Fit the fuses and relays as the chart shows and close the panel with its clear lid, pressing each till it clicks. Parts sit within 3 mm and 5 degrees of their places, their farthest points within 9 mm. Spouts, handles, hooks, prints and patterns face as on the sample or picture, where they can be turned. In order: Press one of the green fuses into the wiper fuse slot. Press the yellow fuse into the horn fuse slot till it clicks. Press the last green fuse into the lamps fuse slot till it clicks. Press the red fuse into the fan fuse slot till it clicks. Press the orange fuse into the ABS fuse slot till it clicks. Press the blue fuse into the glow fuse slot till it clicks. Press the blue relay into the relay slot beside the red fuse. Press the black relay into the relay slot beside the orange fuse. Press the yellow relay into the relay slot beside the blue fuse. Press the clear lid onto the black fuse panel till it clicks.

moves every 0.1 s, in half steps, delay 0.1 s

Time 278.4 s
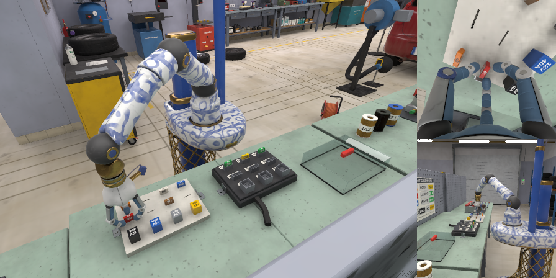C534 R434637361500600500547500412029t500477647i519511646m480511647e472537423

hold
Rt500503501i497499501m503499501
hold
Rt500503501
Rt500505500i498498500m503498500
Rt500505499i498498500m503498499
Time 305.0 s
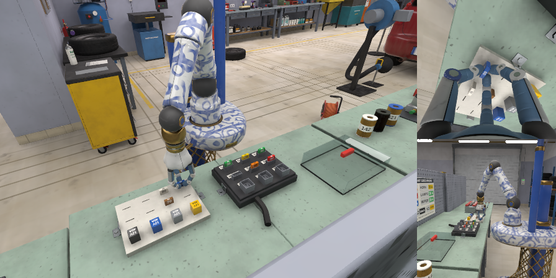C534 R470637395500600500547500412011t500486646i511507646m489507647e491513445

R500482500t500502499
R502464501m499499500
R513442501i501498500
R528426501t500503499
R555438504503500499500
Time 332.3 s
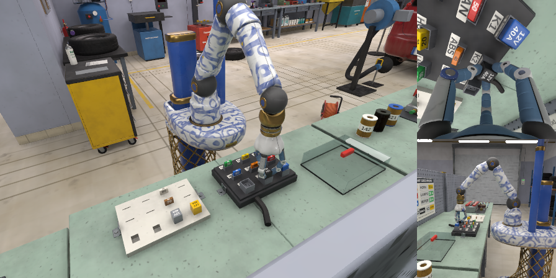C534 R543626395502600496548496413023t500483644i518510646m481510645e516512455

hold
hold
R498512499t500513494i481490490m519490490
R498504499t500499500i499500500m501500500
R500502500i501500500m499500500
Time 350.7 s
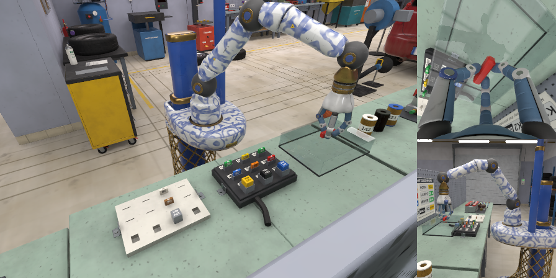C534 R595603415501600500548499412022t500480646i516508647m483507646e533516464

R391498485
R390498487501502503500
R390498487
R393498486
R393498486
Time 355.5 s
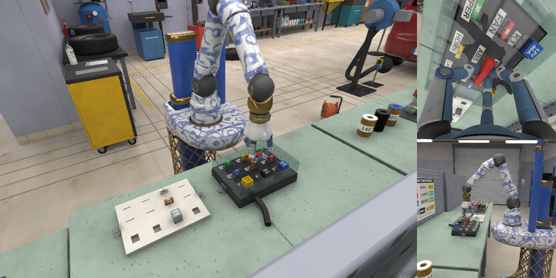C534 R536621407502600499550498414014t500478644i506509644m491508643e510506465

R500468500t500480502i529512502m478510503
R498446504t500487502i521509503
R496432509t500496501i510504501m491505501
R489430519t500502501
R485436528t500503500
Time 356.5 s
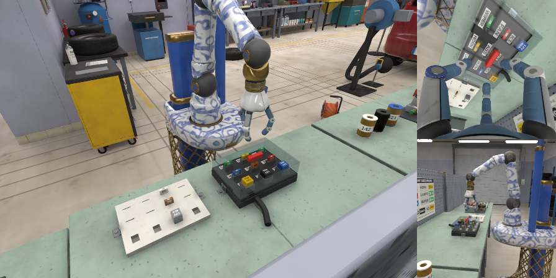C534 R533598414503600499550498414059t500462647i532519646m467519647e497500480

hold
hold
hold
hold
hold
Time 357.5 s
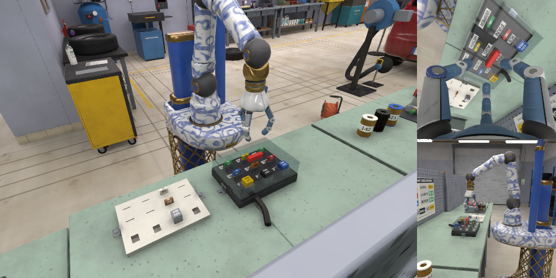C534 R533598414502600499550498414059t500463647i532519646m467519647e497500480

done
